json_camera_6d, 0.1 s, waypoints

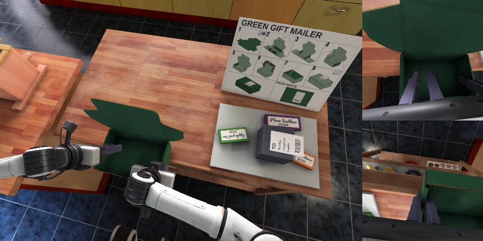R -66 178 720, 13 6 99, -97 -20 14, 9. L -238 98 692, 35 1 94, 94 3 -35, 22. Base. Camera 1614, -5 -38 -92
{"right": {"position": [-0.066, 0.178, 0.720], "rotation": [-0.209, 0.978, -0.026, -0.969, -0.204, 0.142], "gripper": 0.009}, "left": {"position": [-0.238, 0.098, 0.692], "rotation": [0.030, -1.000, -0.004, 0.936, 0.029, -0.352], "gripper": 0.022}, "base": [0.000, 0.000, 0.000]}

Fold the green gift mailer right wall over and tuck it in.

{"right": {"position": [-0.039, 0.186, 0.714], "rotation": [-0.179, 0.983, -0.029, -0.964, -0.169, 0.207], "gripper": 0.007}, "left": {"position": [-0.196, 0.099, 0.689], "rotation": [-0.039, -0.996, 0.076, 0.887, -0.069, -0.457], "gripper": 0.019}, "base": [0.000, 0.000, 0.000]}
